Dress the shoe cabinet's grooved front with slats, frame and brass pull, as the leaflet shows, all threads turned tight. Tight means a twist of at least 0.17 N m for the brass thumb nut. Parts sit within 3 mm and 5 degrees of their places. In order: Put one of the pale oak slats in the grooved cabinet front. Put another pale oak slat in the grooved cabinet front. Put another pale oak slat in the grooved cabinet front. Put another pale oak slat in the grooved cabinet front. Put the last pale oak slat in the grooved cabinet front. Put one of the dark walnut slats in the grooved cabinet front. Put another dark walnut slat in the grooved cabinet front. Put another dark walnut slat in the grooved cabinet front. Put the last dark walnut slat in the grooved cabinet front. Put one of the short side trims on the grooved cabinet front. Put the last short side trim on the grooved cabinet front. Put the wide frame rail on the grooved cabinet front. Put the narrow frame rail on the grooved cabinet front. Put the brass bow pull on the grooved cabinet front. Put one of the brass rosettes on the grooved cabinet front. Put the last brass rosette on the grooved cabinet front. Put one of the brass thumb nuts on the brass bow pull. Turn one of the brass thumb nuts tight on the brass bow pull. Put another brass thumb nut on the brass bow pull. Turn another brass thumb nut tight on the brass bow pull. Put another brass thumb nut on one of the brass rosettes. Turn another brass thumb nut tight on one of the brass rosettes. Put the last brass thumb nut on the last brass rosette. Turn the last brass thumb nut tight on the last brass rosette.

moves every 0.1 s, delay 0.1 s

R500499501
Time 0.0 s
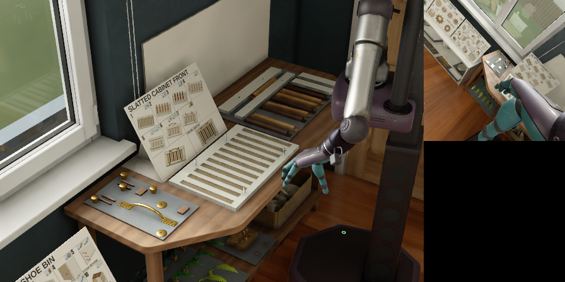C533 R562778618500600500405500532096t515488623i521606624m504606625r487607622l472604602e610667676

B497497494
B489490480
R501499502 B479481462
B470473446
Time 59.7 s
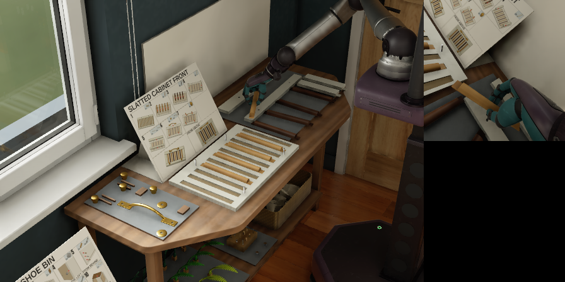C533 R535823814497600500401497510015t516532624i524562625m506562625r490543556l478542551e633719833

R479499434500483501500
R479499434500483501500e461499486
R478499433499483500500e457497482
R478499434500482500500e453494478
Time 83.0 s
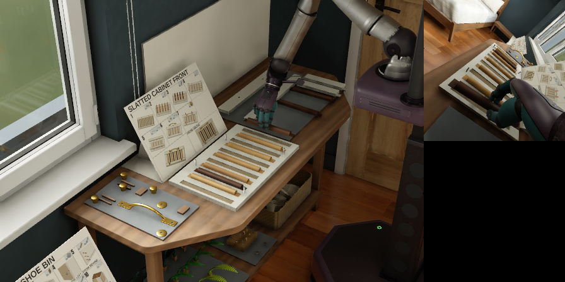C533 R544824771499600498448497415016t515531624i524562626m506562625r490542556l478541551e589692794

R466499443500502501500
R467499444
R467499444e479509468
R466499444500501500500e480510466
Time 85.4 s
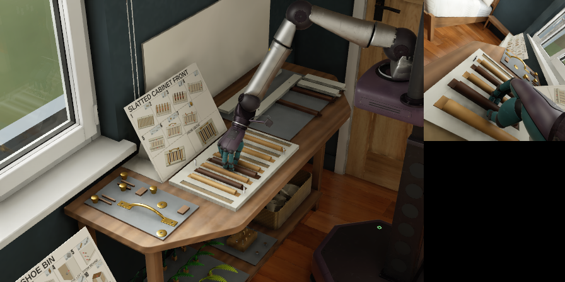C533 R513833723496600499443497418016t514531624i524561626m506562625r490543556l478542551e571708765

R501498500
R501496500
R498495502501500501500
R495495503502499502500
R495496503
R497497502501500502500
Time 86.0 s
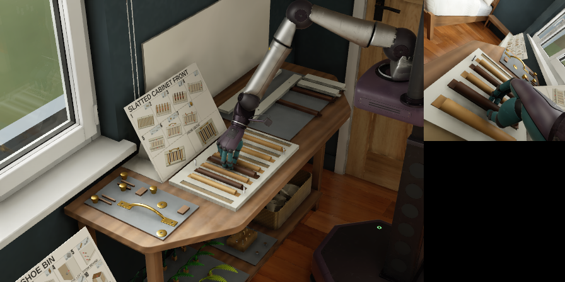C533 R511832724495600501443498418016t514531624i524561626m506562625r490543556l478542551e571707764

R500498501
hold
hold
hold
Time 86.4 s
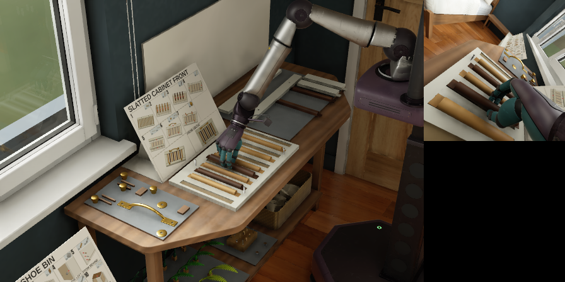C533 R511832724494600501443497418016t514531624i524561626m506562625r490543556l478542551e571706765

R501502500499500499500
R501504501498501498500
R501504501
hold
R502501500500500499500
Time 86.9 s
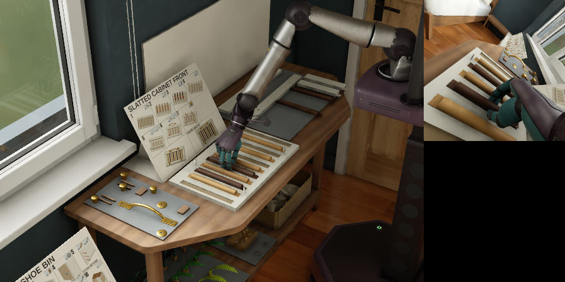C533 R511833724496600499442497418016t514531624i524561626m506562625r490543556l478542551e571708765

R502500500
hold
hold
hold
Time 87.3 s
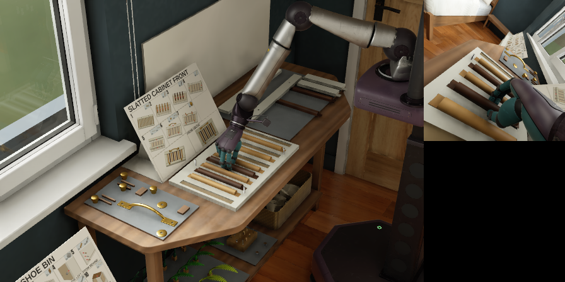C533 R511833724497600499442498418016t514531624i524561626m506562625r490543556l478542551e571708764

Rt501504499i500498500m500498500
Rt500499500i500499500m500499500
R501499500t500498500i500502500m500502500
Rt500497500i500503500m500503500
hold
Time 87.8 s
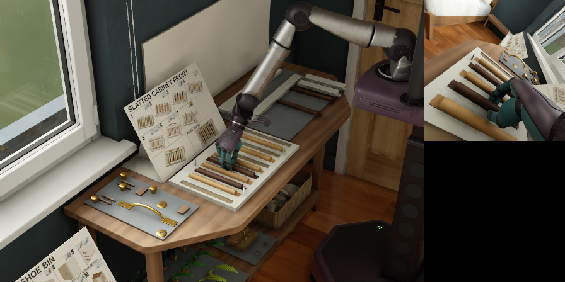C533 R511833724497600499442498418018t514529624i524563626m506563625r490543556l478542551e571708763

hold
Rm500503500
hold
Rm500503500
hold
R502493502
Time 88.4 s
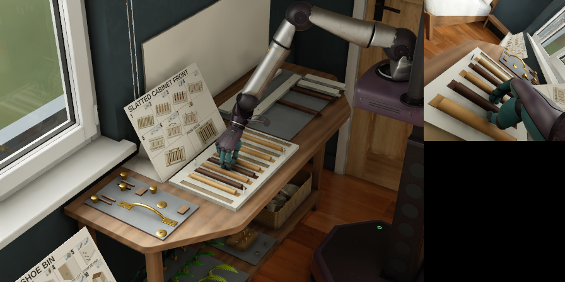C533 R511833724497600499442497418022t514528624i524565626m506565624r490543556l478542551e571708764

R504483504m500503501
R511477514i500501500m500501501r500499501l500500501
R521478529t501500500i500501499m500499500r500498504l501498503
R531485544m500498500l501497504e517480540
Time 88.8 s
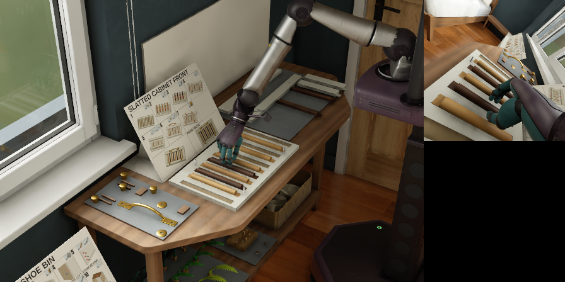C533 R515827729497600499442498418023t514528624i524565626m506566625r490542558l478541553e573701766

R536491553r500498507l501498506
R539496556
R540498556499500500500r500500504l500500503
R541500556r500500502l500500502e523493541
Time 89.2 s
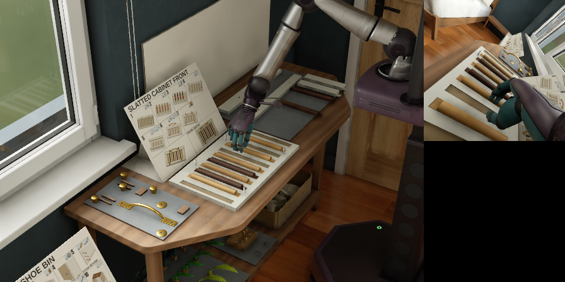C533 R525825746496600499442497418023t514528624i524566625m506565625r490540564l479539558e580697782

R540500557r500500502e524493538
R540500557e524493534
R540499557500500499500e524494531
R540500557e524494528
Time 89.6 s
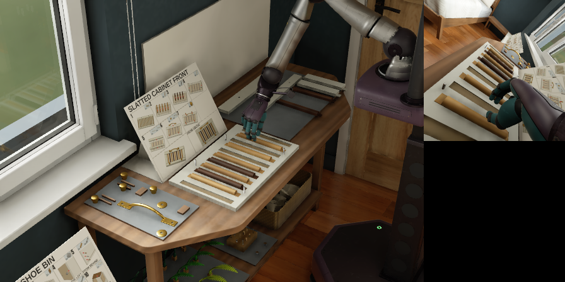C533 R539825765496600499442497419023t514528624i524566625m506565625r490540566l479539559e589694795

R540500557e524495526
R540499557499500499500e523497524
R540499557e523497523
R540499557e522499522
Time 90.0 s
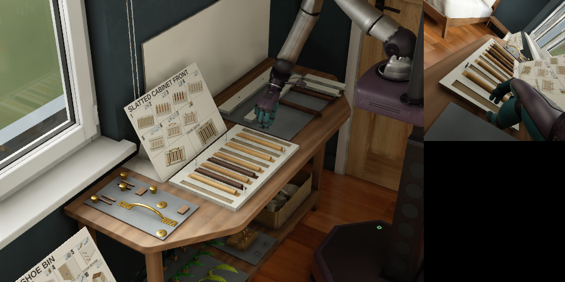C533 R552825784497600498442497419023t514528624i524566625m506565625r490540566l479539559e597692804

R540500557e522500521
R540500557e521502520
R540500556e521504519
R540500556e520506519
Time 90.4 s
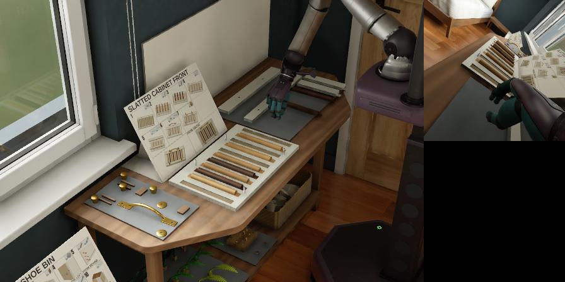C533 R565825803497600498442497419023t514528624i524566625m506565625r490540566l479539559e605693811

R540500556e520508519
R539500556e520509518
R538500555499500499500e520511518
R533504547
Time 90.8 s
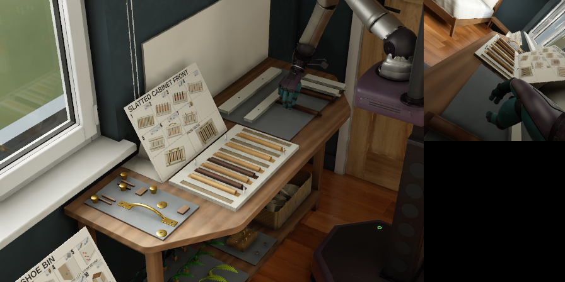C533 R577826822497600498442496419023t514528624i524566625m506565625r490540566l479539559e612695817

R524511533
R515513519
R507510508
hold
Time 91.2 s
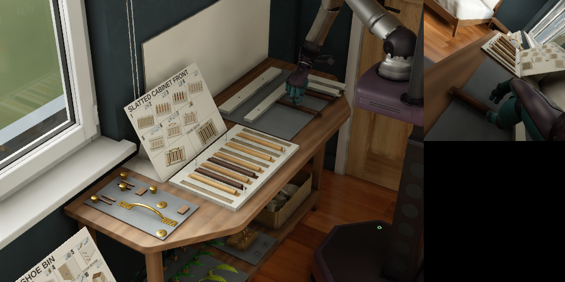C533 R584829831498600497442496419023t514528624i524566625m506565625r490540566l479539559e615700821

hold
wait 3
R499499499
hold
hold
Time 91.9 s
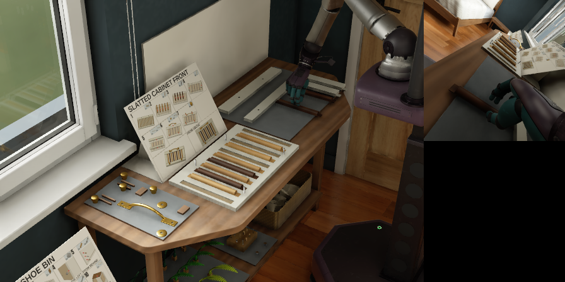C533 R584829831498600497442496419023t514528624i524566625m506565625r490540566l479539559e614701821

R500500499
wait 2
R502505499
R504510498501500500500
R504515498
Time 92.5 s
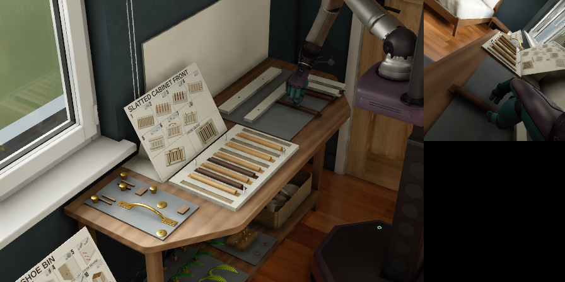C533 R584831831498600497442496419023t514528624i524566625m506565625r490540566l479539559e614702822

R502515499
R501511499
hold
hold
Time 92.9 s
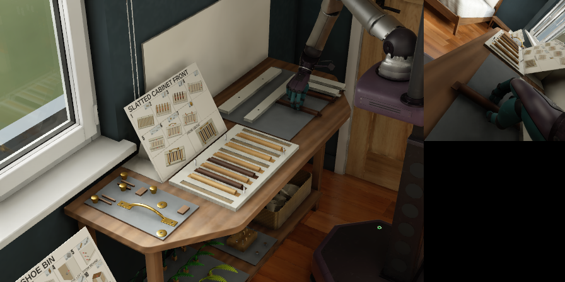C533 R584835831498600497442497419023t514528624i524566625m506565625r490540566l479539559e614705823

Rt501505500i500496500m500495500
hold
Ri500496500m500495500
Rt500499500i500495500m500500499
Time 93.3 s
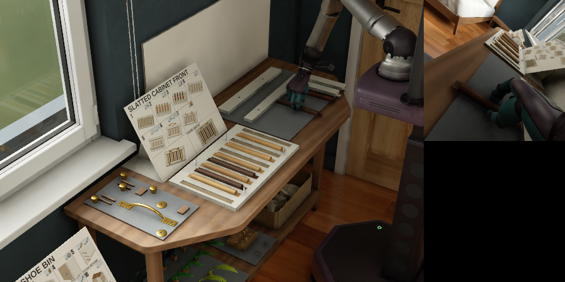C533 R584835831498600498442497419018t515530625i524563625m506562626r490540566l479539559e614705823

Rt500504499i499499500m500498499
Rt501509497i499498499m500496498r500500498l500501498
R501498499t501511497r500500497l501500497
R500489499i500497499m500495499l501501497
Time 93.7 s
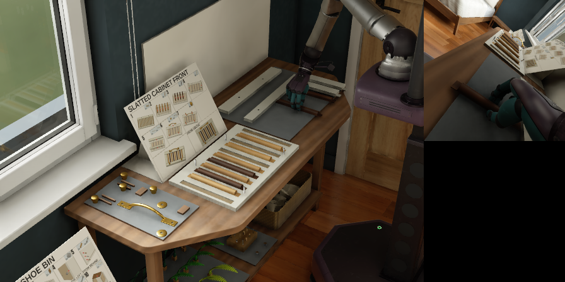C533 R584835831498600498442497419016t515531624i523562625m506562625r490540565l478539558e614705822

R499478497i500496499r500500497l501501498
R492469488t500508498m500495498r500500497l500500498e502471490
R485466475l500500498e497468485
R475475460i499496499r500500497l500500498
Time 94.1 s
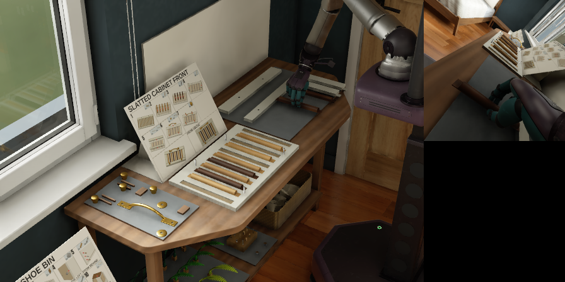C533 R583828829498600498442497419016t515531624i524562625m506562626r491540561l479540555e614697820

R469486450
R465495444r500501497l500501498
R464498443e480492482
R464499442500499501500
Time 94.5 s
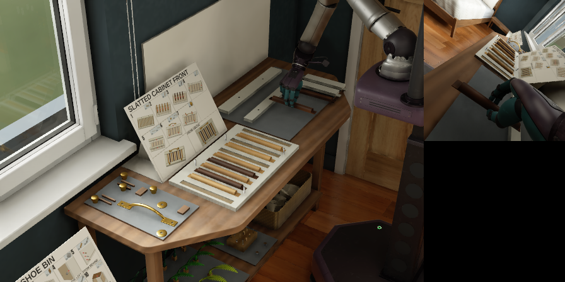C533 R571824810498600498442497419016t515531624i524562625m507562625r491541558l479541552e608691813

R465499442r499501499l500501498
R465499442
R465499442e478500480
R464499442r500501499e478502480
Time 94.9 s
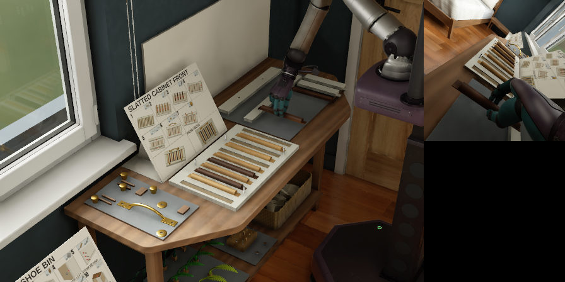C533 R560824793498600498443497418016t515531624i524562625m507562625r490542557l478542551e601690806

R464499443499499500500e478503479
R464499443e477504477
R464499443e476505475
R465499442e476506474
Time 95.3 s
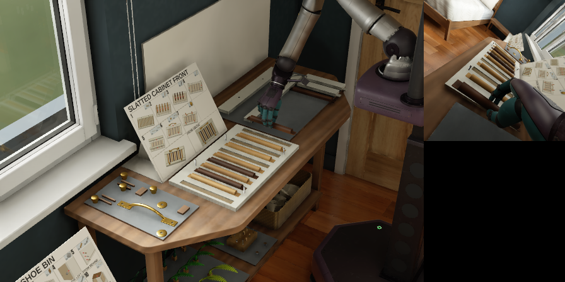C533 R547824772498600497444497418016t515531624i524562625m507562625r490542556l478542550e593691798

R465499443e476506471
R465499443e476507469
R465500443500499501500e475509466
R467504445e475513466
